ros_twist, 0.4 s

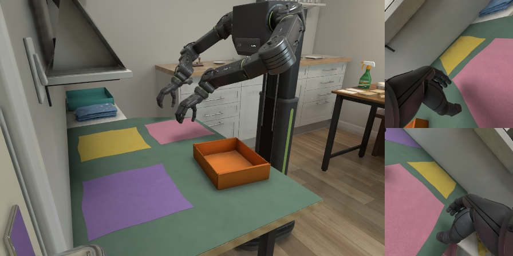R 501 -130 87, 9 1 -100, 99 6 9, 48, tips 12 9 105, 17 70 105, 4 70 105, -11 70 102, -23 72 92. L 500 115 88, 9 -1 -100, -99 4 -9, 48, tips 13 -9 105, 18 -70 105, 3 -70 105, -10 -70 102, -23 -72 92. Base. Camera 876 1014 435, -38 -85 -37, -91 41 -1

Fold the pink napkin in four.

right_twist: {linear: {x: -0.002, y: 0.022, z: -0.125}, angular: {x: -0.02, y: 0.13, z: -0.03}}
right_gripper: {position: 0.048}
right_thumb: {thumb_x: 0.000, thumb_y: 0.000, thumb_z: 0.000}
right_index: {index_x: 0.000, index_y: 0.000, index_z: 0.000}
right_middle: {middle_x: 0.000, middle_y: 0.000, middle_z: 0.000}
right_ring: {ring_x: 0.000, ring_y: 0.000, ring_z: 0.000}
right_little: {little_x: 0.000, little_y: 0.000, little_z: 0.000}
left_twist: {linear: {x: -0.008, y: -0.027, z: -0.127}, angular: {x: -0.01, y: 0.13, z: 0.07}}
left_gripper: {position: 0.049}
left_thumb: {thumb_x: 0.000, thumb_y: 0.000, thumb_z: 0.000}
left_index: {index_x: 0.000, index_y: 0.000, index_z: 0.000}
left_middle: {middle_x: 0.000, middle_y: 0.000, middle_z: 0.000}
left_ring: {ring_x: 0.000, ring_y: 0.000, ring_z: 0.000}
left_little: {little_x: 0.000, little_y: 0.000, little_z: 0.000}
cmd_vel: {linear: {x: 0.000, y: 0.000}, angular: {z: 0.000}}
